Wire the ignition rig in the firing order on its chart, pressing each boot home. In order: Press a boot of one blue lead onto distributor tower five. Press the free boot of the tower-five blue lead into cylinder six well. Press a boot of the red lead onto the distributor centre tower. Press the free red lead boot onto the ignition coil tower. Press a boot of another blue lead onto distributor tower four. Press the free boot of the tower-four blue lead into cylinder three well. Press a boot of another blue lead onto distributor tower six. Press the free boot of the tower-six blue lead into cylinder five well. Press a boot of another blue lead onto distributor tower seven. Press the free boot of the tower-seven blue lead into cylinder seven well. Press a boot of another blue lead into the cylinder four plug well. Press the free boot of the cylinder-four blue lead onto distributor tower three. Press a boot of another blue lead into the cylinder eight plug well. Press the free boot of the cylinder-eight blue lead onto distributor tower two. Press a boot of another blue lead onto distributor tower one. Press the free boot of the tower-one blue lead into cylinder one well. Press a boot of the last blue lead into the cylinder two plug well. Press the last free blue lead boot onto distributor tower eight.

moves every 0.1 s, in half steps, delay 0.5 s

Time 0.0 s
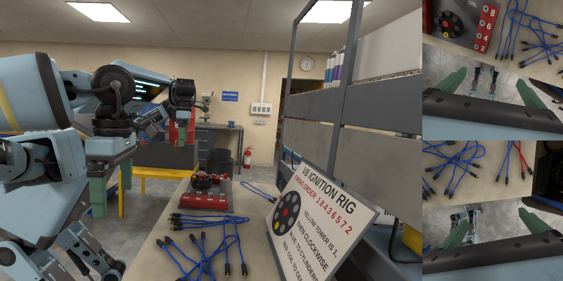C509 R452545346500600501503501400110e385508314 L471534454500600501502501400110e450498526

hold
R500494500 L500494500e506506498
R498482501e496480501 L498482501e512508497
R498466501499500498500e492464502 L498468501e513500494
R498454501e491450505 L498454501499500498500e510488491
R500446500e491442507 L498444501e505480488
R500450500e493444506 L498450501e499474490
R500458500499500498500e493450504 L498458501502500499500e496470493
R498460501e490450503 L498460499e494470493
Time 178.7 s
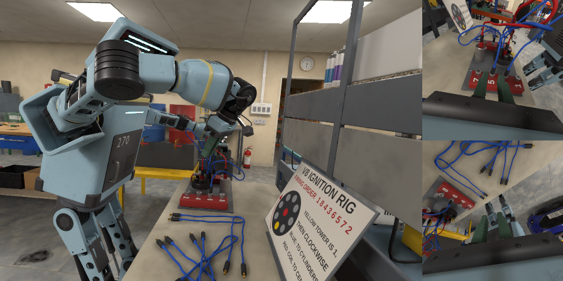C509 R495536410461589523449500414021e449481361 L514570562486541410401501515021e450523601

R502558499508536506500e483530476 L518430505528500496500
R502556499509536504500 L518430503526500495500
R502560499509536504500 L516440504520500497500
R502560499509536504500 L512446499512500499500
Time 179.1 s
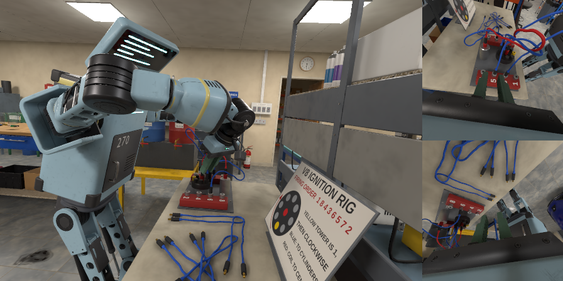C509 R496549410464585538427500432021e447489355 L519555563488560421401500515021e448512603

R502558499509536502500e471548471 L508460475506498500500
R502560499511536501500e470548473 L504470447504494499500e501478496
R502570499511536501500 L501468423508484500500
R500576500508532500500 L500462411512474499500
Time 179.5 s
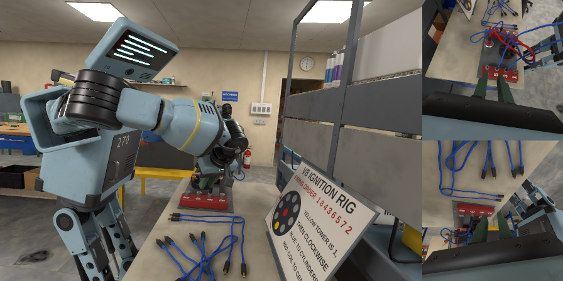C509 R496562410473581552411500454021e443497349 L523539565491576436401500515021e451503601

R499580498506522500500 L499464407515470500500
R502578499502510499500 L502462408515468502500
R502568499 L502462408515468502500
R500556500e513524511 L501462406515468502500
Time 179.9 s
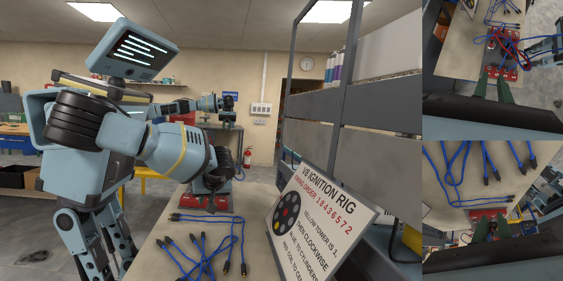C509 R496575410487576564402500481021e438507344 L525530559493580441401500513021e452497599

R500532500e508510506 L499462407516468504500e525444447
L499462407516468506500
L501460406514468506500
L502464408514468506500
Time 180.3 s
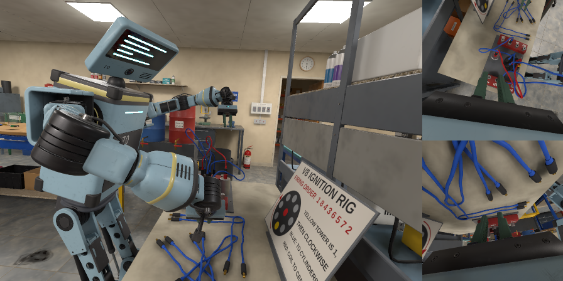C509 R496592410498573568400500498021e436516343 L525522539504587450400500491021e453491597

L500468417512472507500
L500470423510478506500e506438417
Re499498502 L500472434507482504500e487424414
L501472444502488501500e486438425
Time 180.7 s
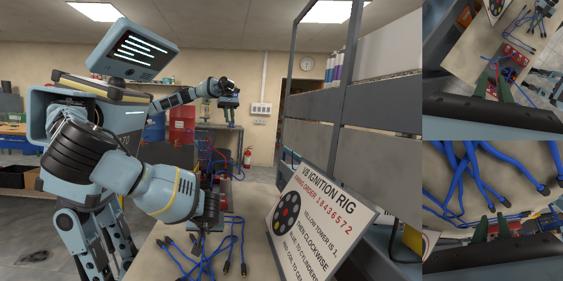C509 R496600411498573568400500498021e438519344 L525513518513592464406500467021e459479586

L501486460501494502500e491468451
L501490481e496486476
Le495494497
hold
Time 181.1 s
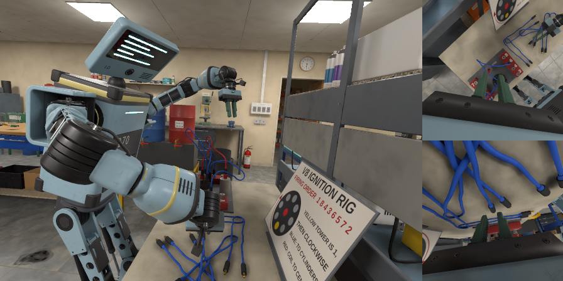C509 R497600410498573568400500498021e438519344 L525505498515596477416500446021e462462562

hold
R498518515504500501500
R497536528506500500500
R498538523e505538511
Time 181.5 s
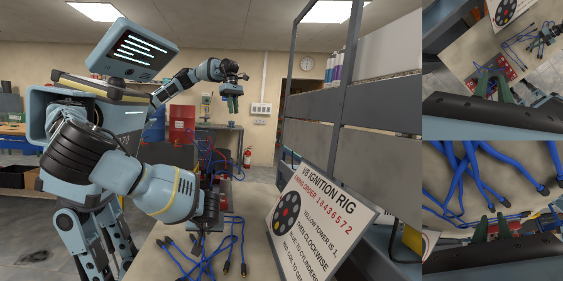C509 R497600410499573568400500498021e438519344 L525502491515597479418500443021e461457555

R501530510
R499518502
hold
hold
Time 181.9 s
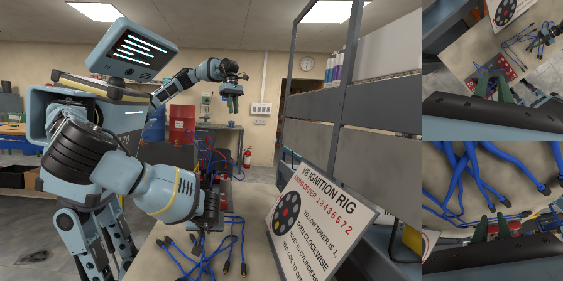C509 R496601412498572569400500498021e438521345 L525502491515597478418500443021e461458555

R499502498500498500479
hold
R500502500500500500500
hold
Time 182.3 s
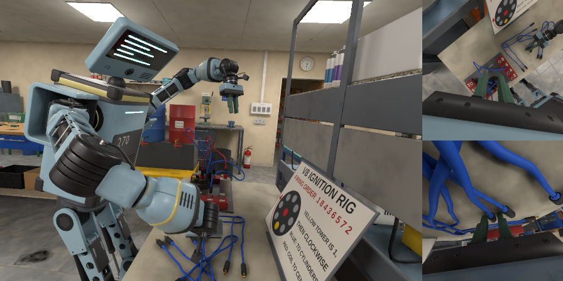C509 R496608415498571570400500497022e439527347 L525502491515597478418500443021e461458555

hold
hold
R502474491496498499500
R502442483492496500500
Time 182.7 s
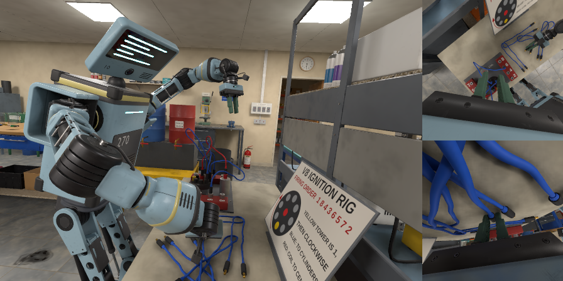C509 R496608415498571571400500497014e439527347 L525502491515597478418500443021e461458555

R503416474487494499500
R501408466484492500500
R501406460482488501500e490434488
R502410456481484499500e494438493
R504418455479480498500e496446499
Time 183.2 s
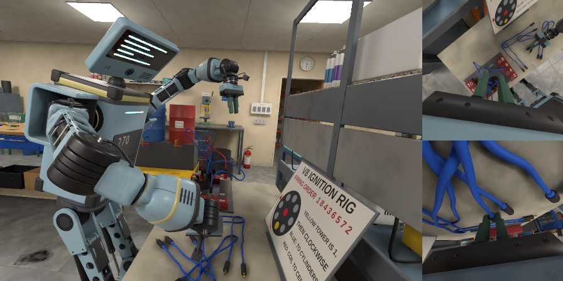C509 R496604414497572569400500496013e439525346 L525502491514597479418500443021e461458555

R504424455476476496500e501450504
R502426456474474495500
R502428456472474495500
R505422457473476493500
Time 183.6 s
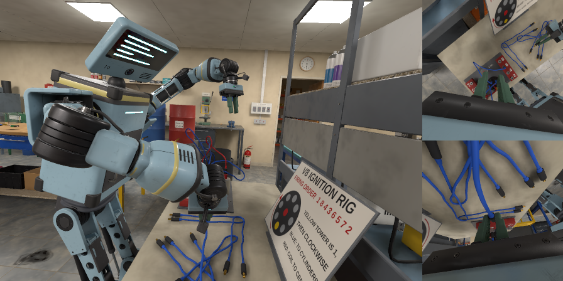C509 R497584406493581559401500489013e436512342 L525502491514597478418500443021e461458555

R502426456475476490500
R502426456474474489500e491458505
R502424456476476490500e491456507
R504416455481482493500e487462504
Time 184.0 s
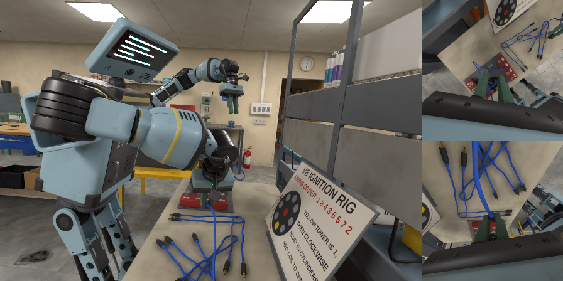C509 R497567395488590541404500471013e435501342 L525502491514597479418499443021e461458555

R504410455486486494500e488468503
R503402460487484491500e487462506
R500402463485480490500e488460508
R501400465484476488500e488460510
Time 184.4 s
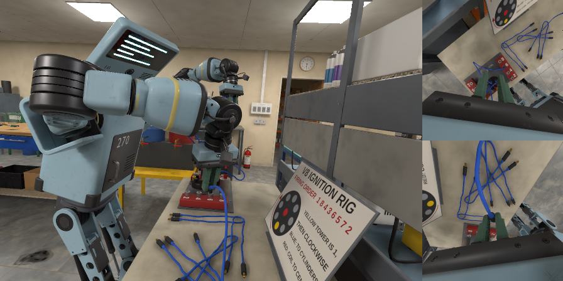C509 R498550386490597521411500454013e433492343 L525502491515597478418500443021e461458555

R501400466484474488500e489464511
R503398466484472486500e484462511
R502404464484472486500
R502398464485474483500
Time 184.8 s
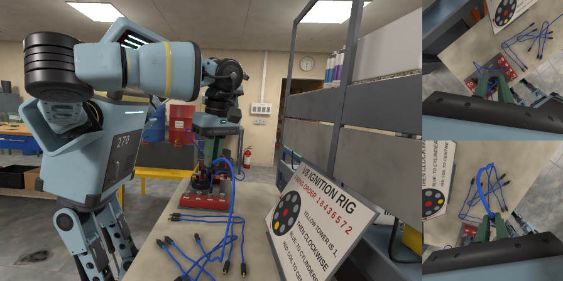C509 R499530376494599509418500443013e430483344 L525502491515597478418500443021e461458555

R501402465485474483500
R501400466487474483500e483466513
R504404468489478482500
R503422472492484488500
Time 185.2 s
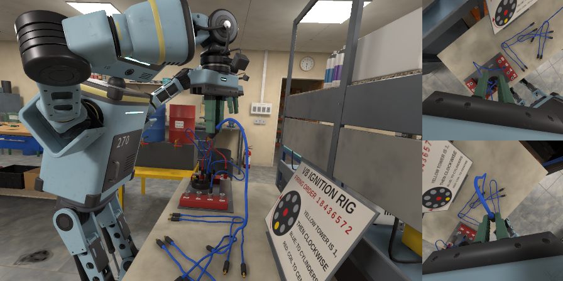C509 R500508368504600497432500427013e427475346 L525502491514597479418500443021e461458555

R500442479
R501470489498498499500
hold
hold
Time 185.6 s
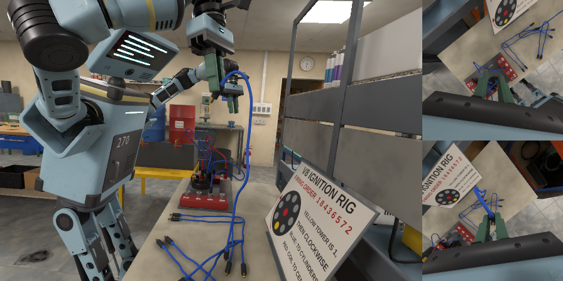C509 R500485360518598489448500415013e424468348 L525502491514597479418500443021e461458555

hold
hold
hold
hold
